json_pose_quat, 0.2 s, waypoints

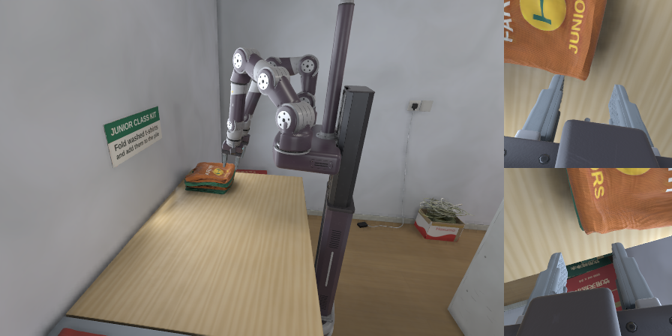R 402 -192 163, 21 0 -98, 97 15 21, 50. L 380 -27 164, 17 -12 -98, -98 -15 -16, 50. Base. Camera -22 1023 647, 24 -88 -40, -96 -27 2
{"right": {"position": [0.402, -0.192, 0.163], "rotation": [0.078, 0.650, 0.753, 0.070], "gripper": 0.050}, "left": {"position": [0.380, -0.027, 0.164], "rotation": [0.013, -0.751, 0.652, -0.105], "gripper": 0.050}, "base": [0.000, 0.000, 0.000]}

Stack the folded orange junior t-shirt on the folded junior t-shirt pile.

{"right": {"position": [0.399, -0.192, 0.176], "rotation": [0.080, 0.650, 0.753, 0.066]}, "left": {"position": [0.377, -0.028, 0.176], "rotation": [0.025, -0.752, 0.650, -0.109]}}
